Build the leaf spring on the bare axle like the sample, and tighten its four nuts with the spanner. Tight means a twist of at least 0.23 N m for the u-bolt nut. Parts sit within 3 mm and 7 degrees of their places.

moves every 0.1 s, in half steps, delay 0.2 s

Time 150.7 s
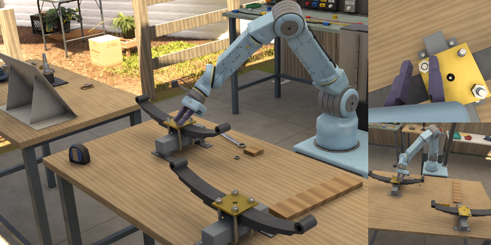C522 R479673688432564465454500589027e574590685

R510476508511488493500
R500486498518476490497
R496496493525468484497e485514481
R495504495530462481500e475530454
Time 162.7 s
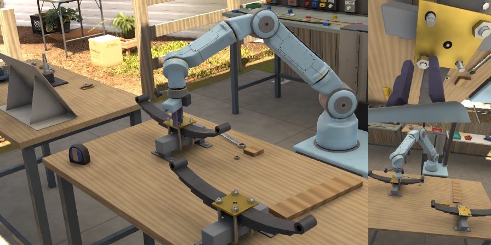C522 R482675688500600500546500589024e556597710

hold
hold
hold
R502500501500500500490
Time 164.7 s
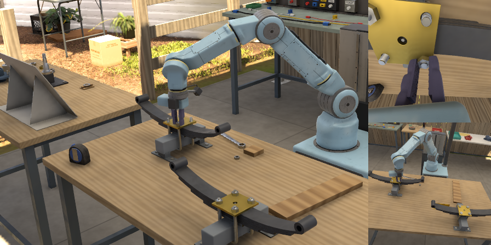C522 R482675685500600500563500423016e559597693

R493502497500610500500
R494502499500610500500
R494502499498610499500
R494502501498610499500
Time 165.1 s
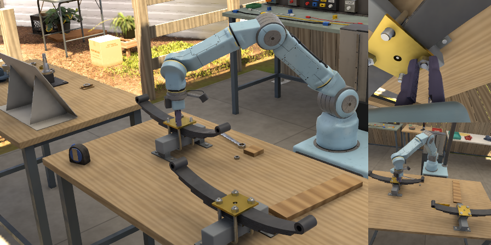C522 R481675684500600500486500401016e559600687

R495502503500610500500
R495502505500610500500
R497502505498612500500e498522464
R499502506500610500500
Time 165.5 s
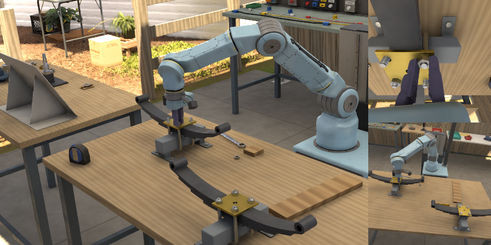C522 R480675685500600500424500435016e559604680

R500502508500610500500
R502502508498608500500
R504502507498610500500
R506504507500610500500
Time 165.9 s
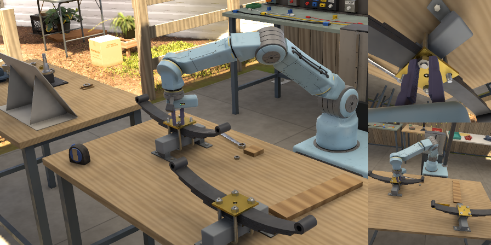C522 R479675687500600500401500512016e558609672

R508504506500612498500e497534460
R507504504500610498500
R509504504500608500500
R511504502500610500500
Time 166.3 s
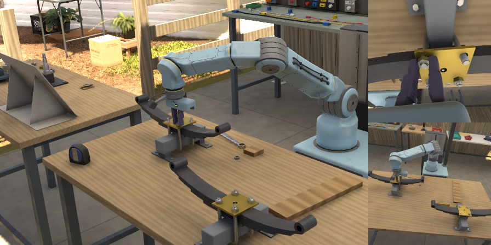C522 R480675688500600500451500587016e557615664

R511504502500610498500
R510504500500602498500
R510504498500586500500
R508504498500564500500
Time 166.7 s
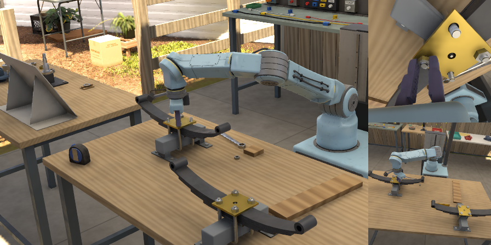C522 R481675688500600500527500596016e557623657

R506504499500530498500
hold
hold
R500500500500500500500
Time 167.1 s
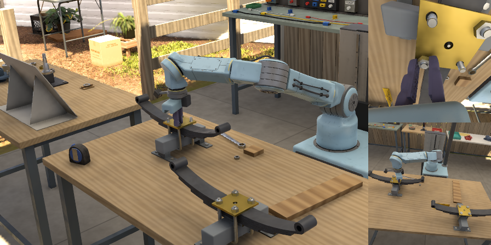C522 R482675688500600500546500589016e557627655

hold
hold
hold
R500500500500500500500
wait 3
R500500500500500500510
R500500500500500500509
hold
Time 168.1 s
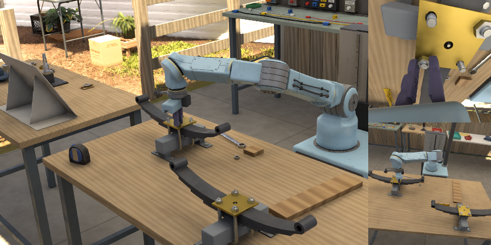C522 R482675688500600500547500588016e556627655

hold
R500500500500496500500
R500502502500476500500
R499504506500450498500
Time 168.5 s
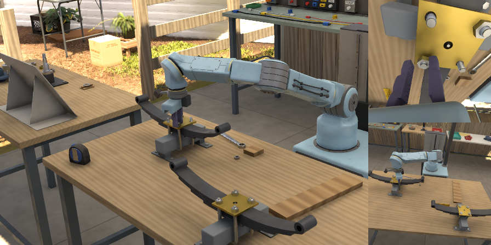C522 R482675688500600500546500589025e557627655

R497502507500422498500
R493500504498402500500
R489500498499394502500
R487500497500390500500
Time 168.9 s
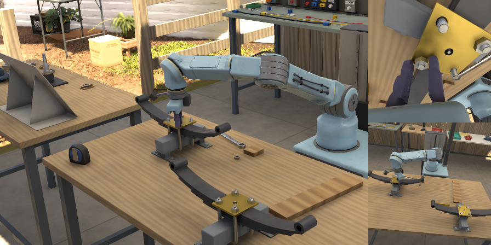C522 R481676689500600500494500600025e557620660

R490498494500390500500
R492498494500390500500
R494498491500390500500
R493500489500390500500
